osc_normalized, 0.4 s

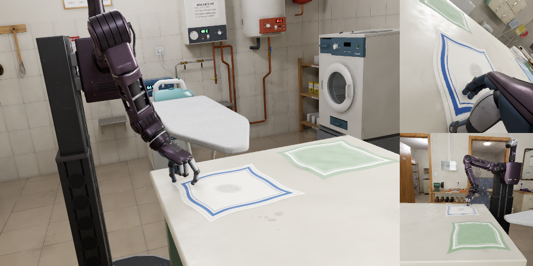R 211 -439 16, 0 0 -100, 80 -60 0, 48, tips 13 9 105, 20 70 105, 5 70 105, -8 34 55, -18 33 50. Camera 39 -1390 425, 23 93 -27, 96 -26 -9

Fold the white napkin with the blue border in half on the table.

[-0.001, 0.000, -0.045, 0.000, 0.000, 0.000, -0.21, 0.000, 0.000, 0.000, 0.000, 0.000, 0.000, 0.000, 0.000, 0.000, 0.000, 0.000, 0.000, 0.000, 0.000, 0.000]
